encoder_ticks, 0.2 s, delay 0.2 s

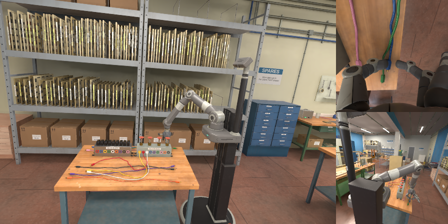R joints 65 63 30 100 131 -43 -71, 449 -360 33, -6 -4 -100, -6 -100 4, 17, tips 0 -21 158, 30 124 157, 0 19 160, -30 124 157. Torso joints 978. Base. Camera 830 1588 925, -18 -95 -24, -98 16 8
2788,2769,2394,3186,3543,1564,1235,17,0,-21,158,30,124,157,0,19,160,-30,124,157,978,0,0,2048

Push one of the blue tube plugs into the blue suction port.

2773,2801,2376,3172,3511,1593,1249,17,0,-21,158,30,124,157,0,19,160,-30,125,156,978,0,0,2048
